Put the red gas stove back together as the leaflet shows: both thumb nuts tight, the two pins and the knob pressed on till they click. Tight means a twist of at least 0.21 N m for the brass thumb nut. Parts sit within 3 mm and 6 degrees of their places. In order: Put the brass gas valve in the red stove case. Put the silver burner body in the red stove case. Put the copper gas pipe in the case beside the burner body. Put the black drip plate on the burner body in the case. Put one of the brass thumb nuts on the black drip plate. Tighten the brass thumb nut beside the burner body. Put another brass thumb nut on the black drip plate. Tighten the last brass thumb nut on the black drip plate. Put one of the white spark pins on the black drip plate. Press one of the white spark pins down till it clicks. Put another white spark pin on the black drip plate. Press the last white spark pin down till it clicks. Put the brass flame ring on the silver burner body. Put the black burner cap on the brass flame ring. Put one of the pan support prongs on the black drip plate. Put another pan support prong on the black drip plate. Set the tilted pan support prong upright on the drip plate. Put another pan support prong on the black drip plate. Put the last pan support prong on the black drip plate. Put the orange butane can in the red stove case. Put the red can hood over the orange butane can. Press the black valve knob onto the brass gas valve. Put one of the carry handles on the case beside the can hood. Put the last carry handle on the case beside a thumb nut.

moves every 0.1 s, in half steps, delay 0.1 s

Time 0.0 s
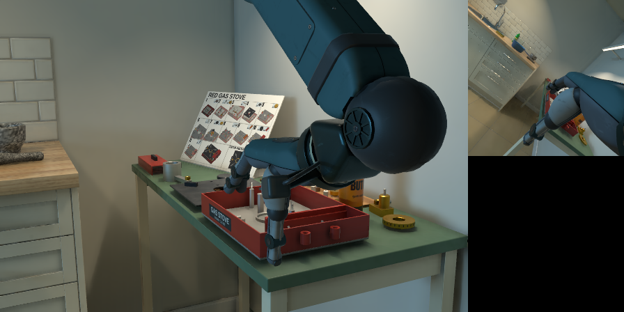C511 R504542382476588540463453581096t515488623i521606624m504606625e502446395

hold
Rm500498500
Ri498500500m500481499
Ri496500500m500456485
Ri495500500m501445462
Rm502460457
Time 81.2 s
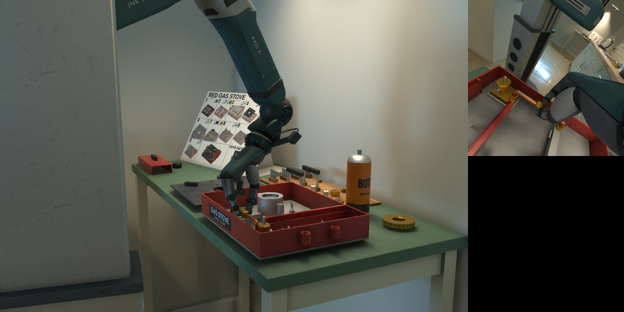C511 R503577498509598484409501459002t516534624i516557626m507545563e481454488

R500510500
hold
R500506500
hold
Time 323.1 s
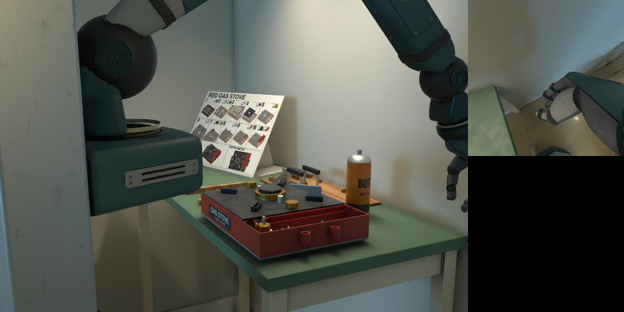C511 R602560459486587547579539452014t515532624i522561626m504561626e523442431

B469499531
R494496498501500498500 B458498542
R497498501 B448498549
B442497555
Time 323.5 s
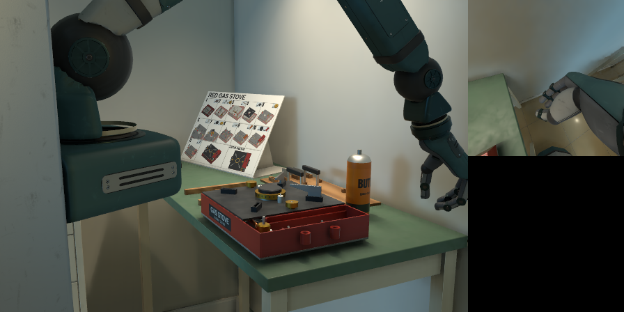C511 R585560465481587545584538461014t515532624i522561626m504561626e507442427

B438497560
R498500499 B437497560
B439497558
B443497555
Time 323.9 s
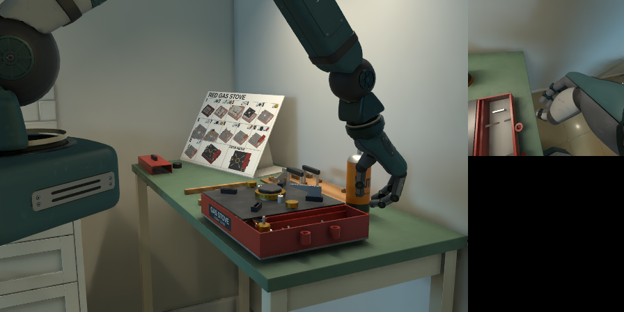C511 R558560468474587542589538474014t515532624i522561626m504561626e490442420

B451498548
B461498537
B472499526
R503502503 B485499513
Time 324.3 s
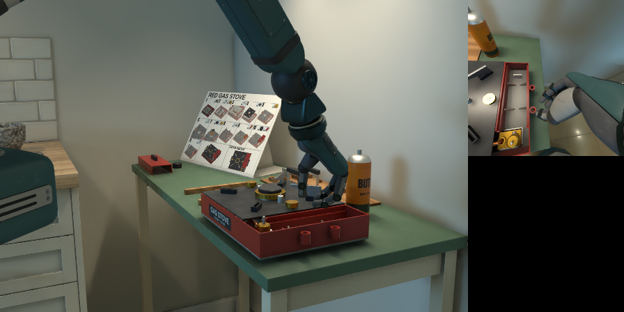C511 R531560467468587537592538489014t515532624i522561626m504561626e470442409

R504502501 B498499507
B510500512
R501502503 B520500525
R499500504 B529501539
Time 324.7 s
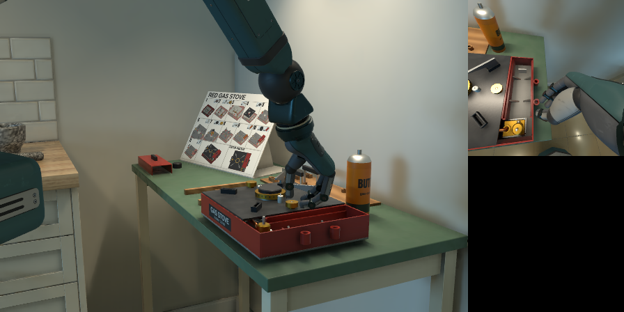C511 R528560471467587536592538492014t515532624i522561626m504561626e469442414

B537501552
R499502504 B545502561
B551503569
B554503574
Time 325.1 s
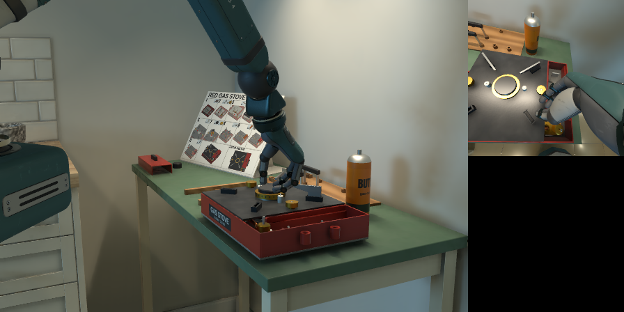C511 R515560500462587531592538504014t515532624i522561626m504561626e465442433

R497500501 B556504575
B557504576
B556504574
B551503568
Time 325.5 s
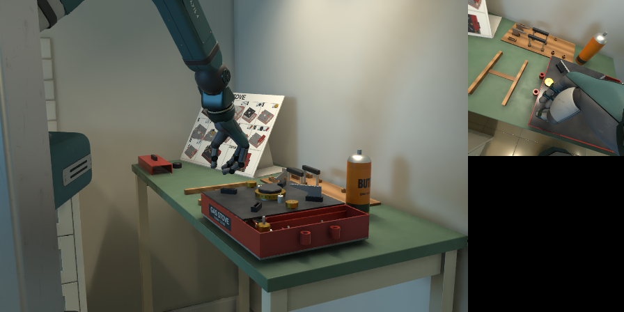C511 R482560548456587521588538527014t515532624i522561626m504561626e448442474

B546503561
R501496496 B539502552
R501498498 B531502540
B522501528
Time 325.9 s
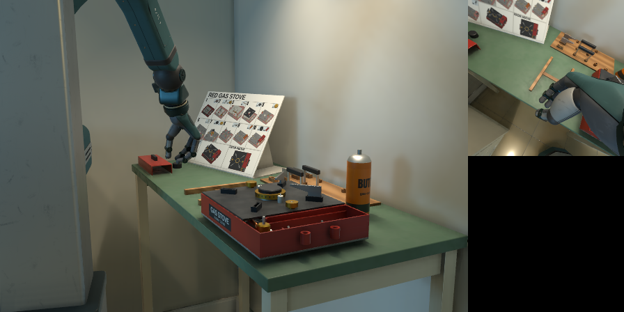C511 R452560575453587512582538542014t515532624i522561626m504561626e434442495

R501498496 B512501514
R503498497 B506501501
B510501490
B521500480
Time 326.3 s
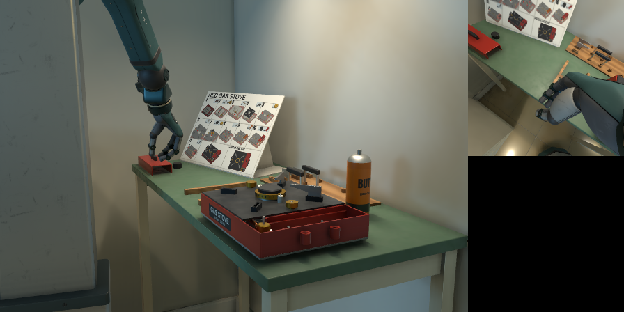C511 R446560581452587511581538545014t515532624i522561626m504561626e431442500

B533500471
R501504504 B543499463
B551498455
R502500501 B558498450
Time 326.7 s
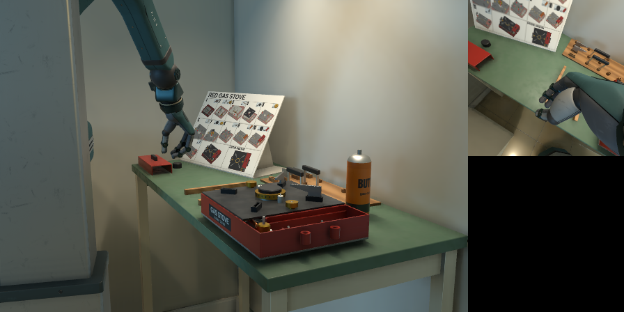C511 R457560593454587515584538538014t515532624i522561626m504561626e436442515

B563497448
R501502503 B565497445
B565497445
B563497447
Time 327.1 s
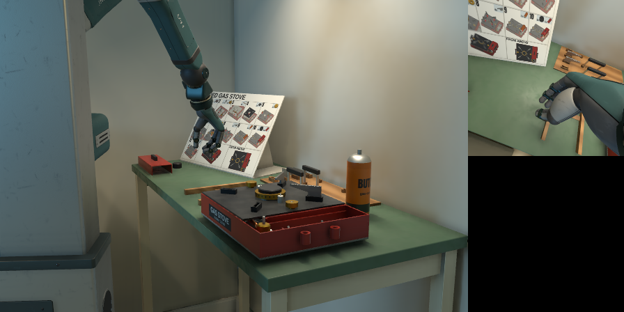C511 R477560609456587522589538526014t515532624i522561626m504561626e444442532

B560497449
B554498455
B546498462
R499498497 B536499469
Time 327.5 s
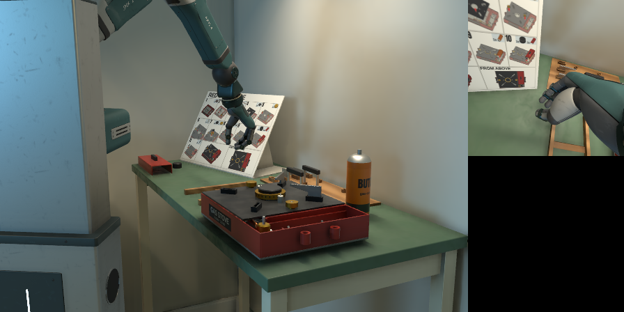C511 R503560625460587528592538511014t515532624i522561626m504561626e459442556

B526499479
B515499489
R498498499
hold
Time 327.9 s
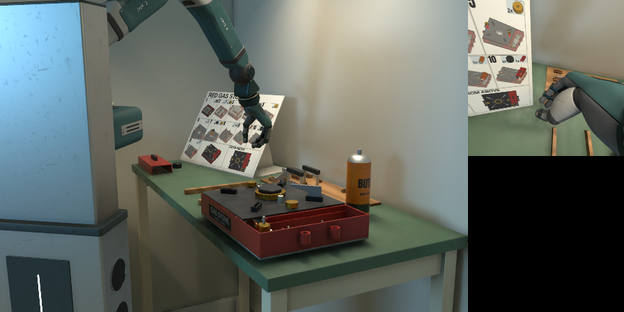C511 R512560629462587531592538505014t515532624i522561626m504561626e463442561

hold
hold
hold
hold
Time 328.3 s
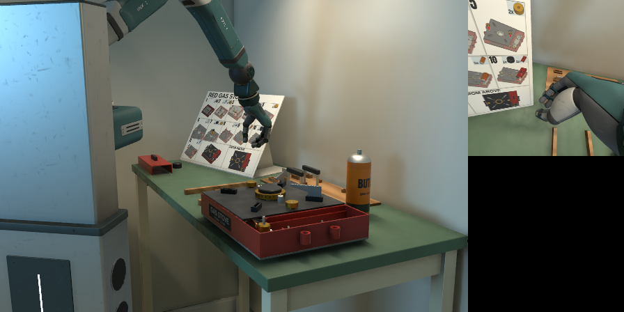C511 R512560629462587531592538505014t515532624i522561626m504561626e463442562

hold
R522506497502494492500
R547514492506488483500
R566520490505482477500
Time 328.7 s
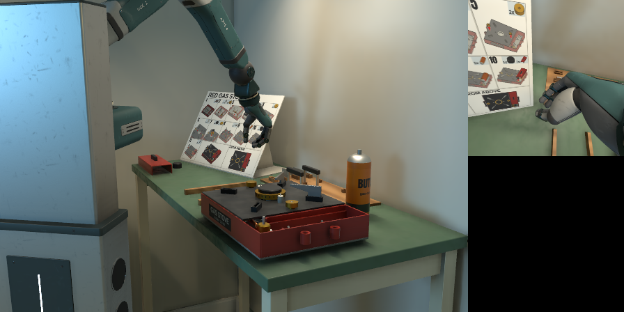C511 R515561629465588531594534509014t515532624i522561626m504561626e465444561

R575522489505480472500
R578524487504480470500
R578524485502480467500
R578522485500480466500
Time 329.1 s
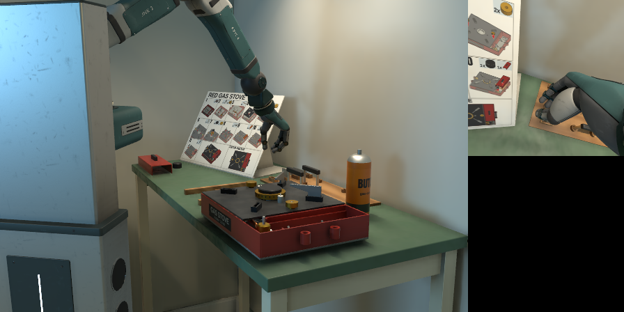C511 R532566627479593529596514524014t515532624i522561626m504561626e472451560

R576522487498482466500
R564520489499484470500
R547516490499490479500
R528508492500494487500
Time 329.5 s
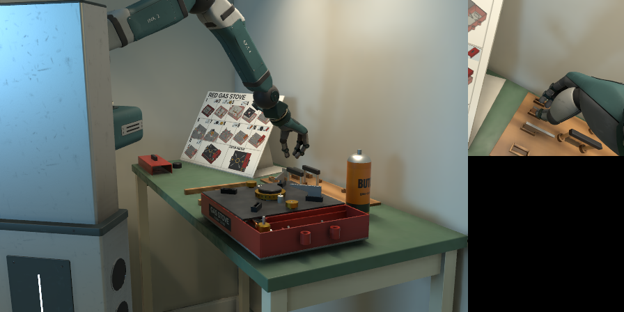C511 R547571625497596526593493536014t515532624i522561626m504561626e478458560

hold
hold
R498500499500500500500
hold
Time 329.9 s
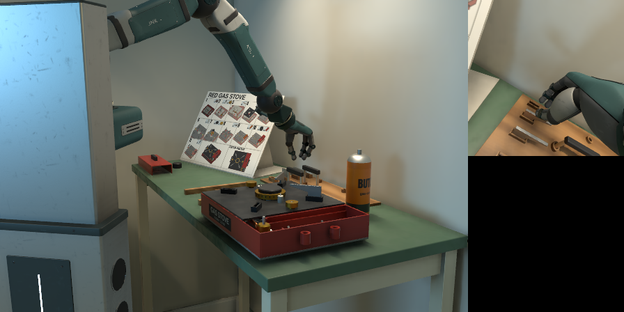C511 R550571624500597526592489538014t515532624i522561626m504561626e478459560

hold
R499516504
R498532508502500501500
R497540510
R497538510
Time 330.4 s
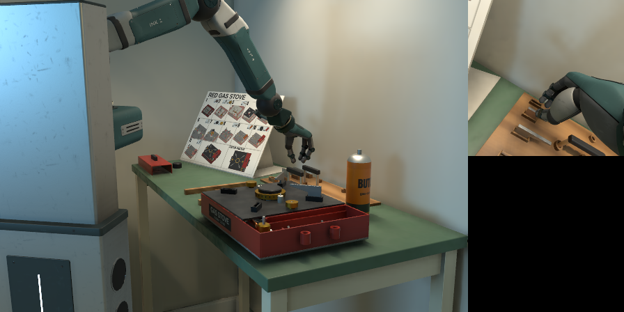C511 R549576625500596527592489538014t515532624i522561626m504561626e480463561

R496534507
R498526508500500500500
R499514504
R498504499500500500500
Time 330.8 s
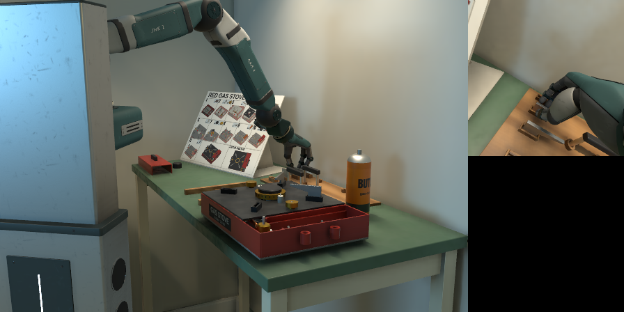C511 R549582627500596527592490538014t515532624i522561626m504561626e480467563

R500498500
hold
Rt500504501i500494500m501494500
R500500500t500504501
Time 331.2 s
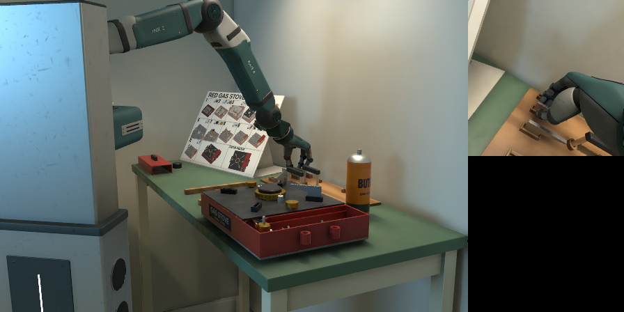C511 R548583627500596527592490538012t515533624i522560626m504560626e481468563

Rt500505500i500493500m500494500
Rt500507499i500493499m500494499
Rt500507499
Rt501504498m500499499
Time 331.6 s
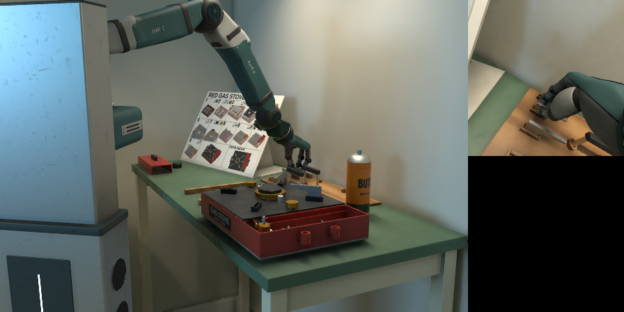C511 R548583627500596527592490538002t515537625i522553626m504554626e481468563

Rt501509496i499494497m500498498
Rt502514495i498491496m500496498
Rt502515495
Rt502517494i499490496m500495497
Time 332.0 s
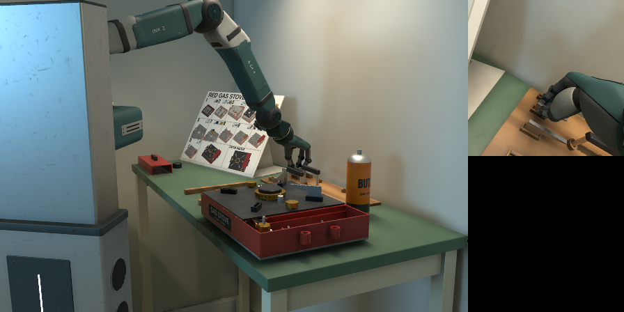C511 R548583627500596527592490538000t515538624i521553625m504554625e481468563

Rt503522491i499486494m501493496
Rt503523490i499485493m501492496
hold
R500496500
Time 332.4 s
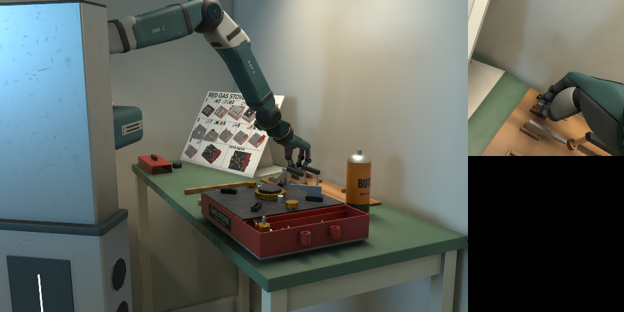C511 R548583627500596527592490538000t515539624i522552625m504554625e481468563

R500482500
R500466500
R498456499
R500458500
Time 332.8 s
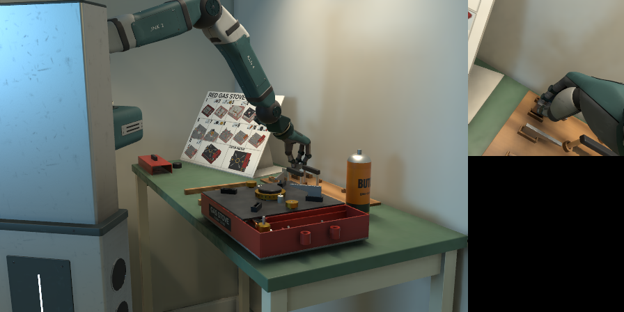C511 R548576627500596527592489538000t515539624i523552625m505554625e479463562

R500474500
hold
hold
hold
R500476500
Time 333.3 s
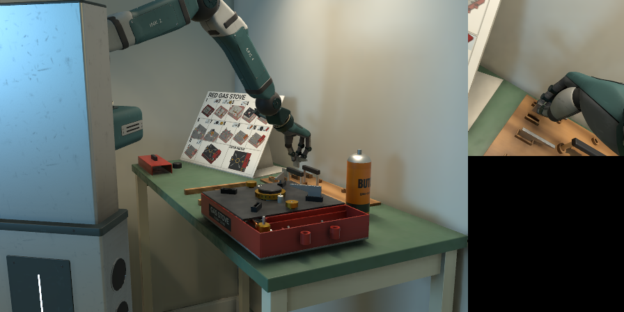C511 R548573627500596527592490538000t515539624i523552625m505554625e478461561

R501450498
R499426489494496500500
R499414477487492500500
R498430449473482500500
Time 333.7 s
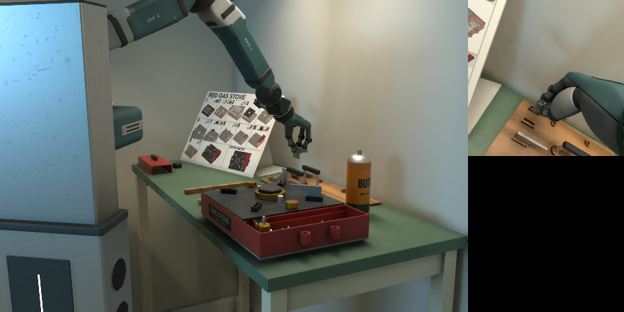C511 R548561625499597524591491540000t515539624i523552625m505554625e474450557

R495456423460472502500
R497480411455466504500
R498494403454462506500
R497502400455460509500
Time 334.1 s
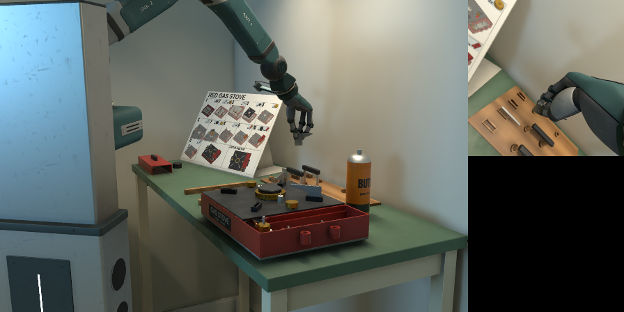C511 R548553610497600500583503556000t515539624i523552625m505554625e473443551

R497502398458458512500
R498502396462458515500
R496502396465456518500t504522490m500491495
R491504396467454519500
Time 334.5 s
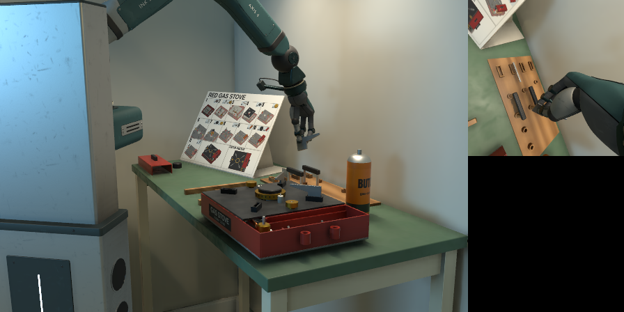C511 R547553587495595468561528574000t515539624i523552625m505554625e475441545

R487504397470452522500
R483502396473448525500
R479502396478446529500
R472502398481446532500
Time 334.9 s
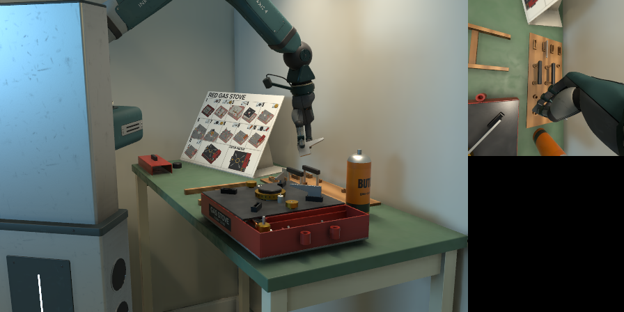C511 R544553561498583445521554581000t515539624i523552625m504554625e478440537

R466502399486446536500
R460502401492444537500
R455502404498444539500
R450500406504444541500
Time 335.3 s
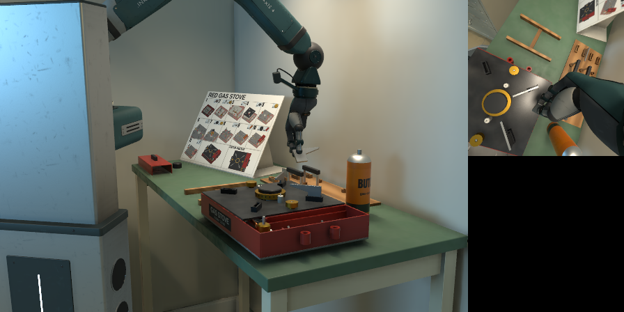C511 R537553539503578438472560575000t515539624i523552625m504554625e480440530

R445500409510446541500
R442498412516450543500
R440498413522452543500
R440500413530456543500
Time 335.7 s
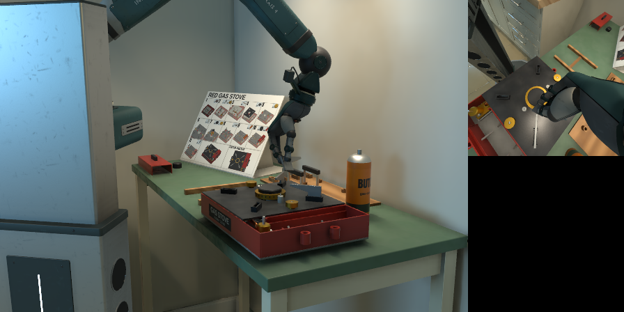C511 R525553519501585447430538560000t515539624i523552625m504554625e482440520

R441502416535462541500
R449518425535472534500
R460536441531480527500
R476548469518490516500
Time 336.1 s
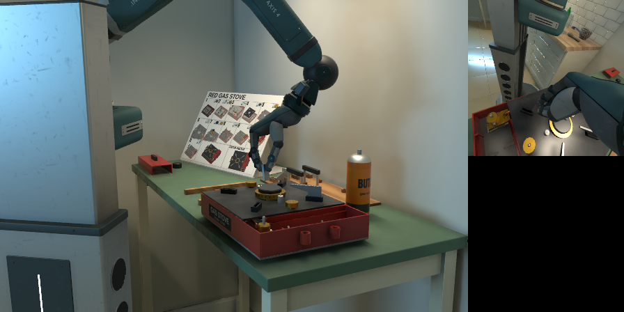C511 R514555503490594466411507546000t515539624i523552625m504554625e484442511

R490546491506496506500
R497528501
hold
hold
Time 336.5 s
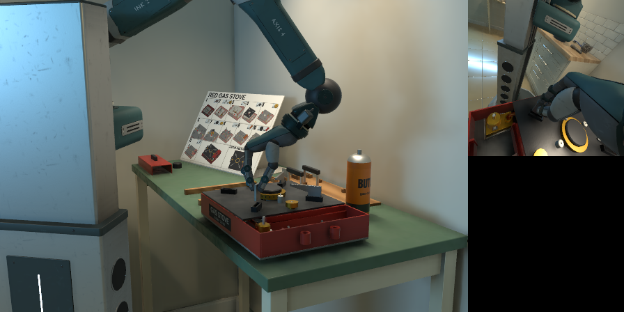C511 R511563499484595474409496542000t515539624i523552625m504554625e489448507

hold
R499506502499500504500
R499512502499500508500
R499514502
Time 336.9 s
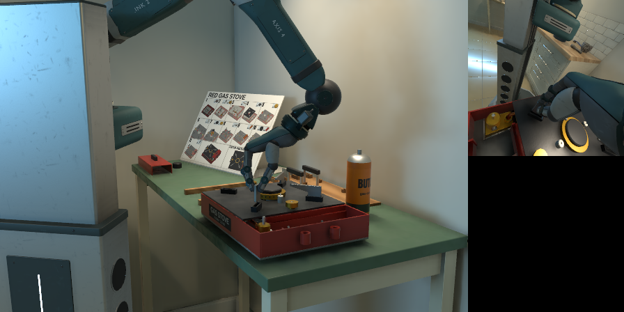C511 R511564499482595474409494542000t515539624i523552625m504554625e490450507

R500514500
R500508500
hold
hold
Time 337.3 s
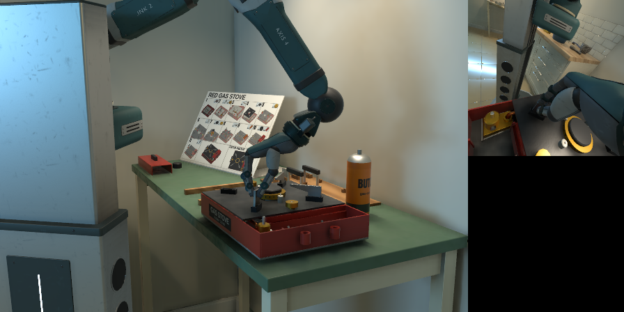C511 R511566499481595474409493542000t515539624i523552625m504554625e491452508

R500508500
R500514500
R500510500
hold
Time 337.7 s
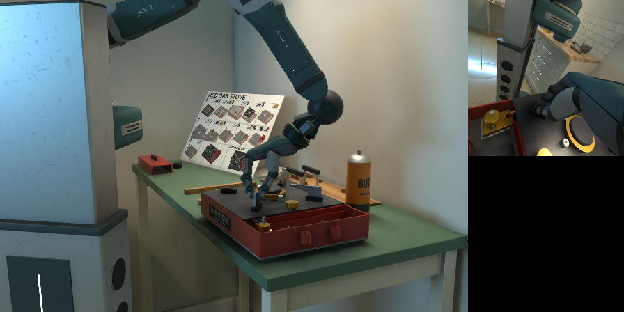C511 R511568499480595474409493542000t515539624i523552625m504554625e492453507

hold
R500502500t502512496i498492497m500495498
Rt500501500i500499500m500499500
Rt500498500i500502500m500502500
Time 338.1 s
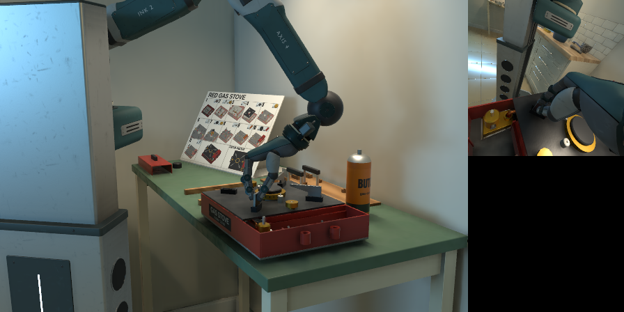C511 R511568499481595474409493542000t515538624i523552625m504554625e492453507

Rt500496500i501504500m500504500
Rt500496499i500504499m500505499
Rm500504500
Rt500499500i499504500m500503500
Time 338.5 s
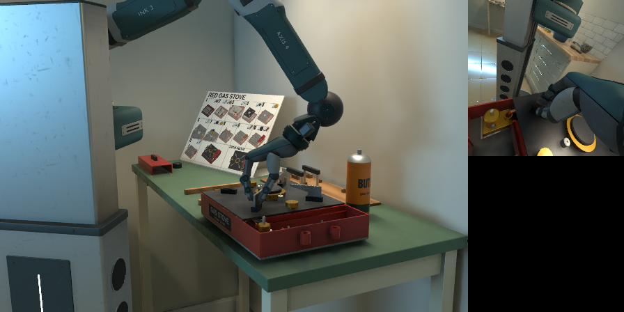C511 R511569499481595474409493542007t515535624i523556625m504557625e492453507

hold
Rt500500501
Ri499501500
R501490504i499501500
